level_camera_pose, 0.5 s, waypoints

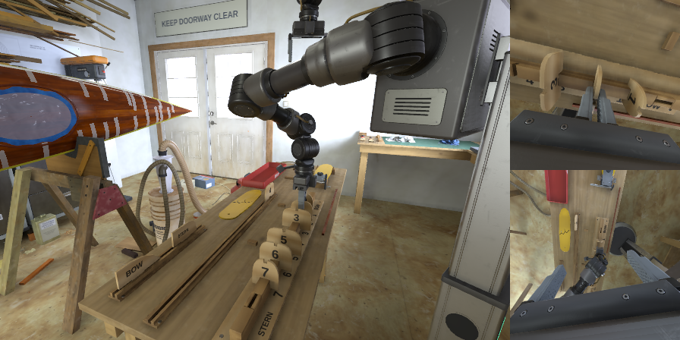R 193 -146 1013, 0 100 0, 100 0 -5, 110. L 173 373 838, 0 100 -1, 39 1 92, 9. Base. Camera 455, 0 28 96, 100 0 0
R548464503500600500600500495110 L543593460500600499539501592009 B500500500

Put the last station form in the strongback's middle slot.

L543593460500600499539501592032
